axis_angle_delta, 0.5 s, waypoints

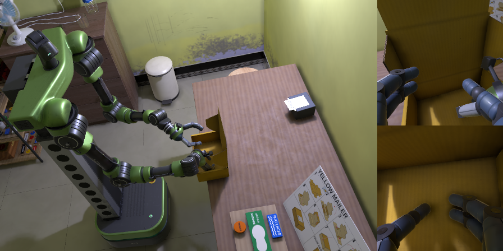R 605 -118 787, 44 26 -86, 16 -97 -21, 25, tips 0 -22 146, 12 21 147, -12 20 145. L 572 -47 937, 95 -11 -30, -18 -96 -21, 63, tips 0 41 145, 12 -38 147, -12 -40 147. Base. Camera 705 -1131 2339, -10 63 -77, 99 -4 -16

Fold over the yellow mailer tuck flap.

right position: 0.0 0.0 -1.4; rotation: 0.91 0.39 -0.13 0.6; gripper: 4.3; thumb: 0.0 0.0 0.0; index: 0.0 0.0 0.0; middle: 0.0 3.1 0.5
left position: -0.9 2.0 5.0; rotation: 0.94 -0.12 -0.31 64.8; gripper: 6.3; thumb: 0.0 0.0 0.0; index: 0.0 -0.2 0.0; middle: 0.0 0.0 0.0
base: 0.0 0.0 0.0
